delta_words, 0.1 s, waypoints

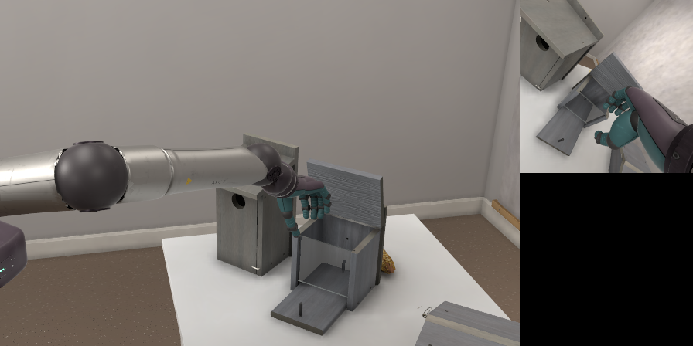R 95 678 1256, 24 97 9, 45 -19 87, 47, tips 15 16 124, 21 78 125, 4 78 125, -12 78 121, -28 80 109. Camera 919, 1 41 91, 100 -1 0

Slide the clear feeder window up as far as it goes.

done
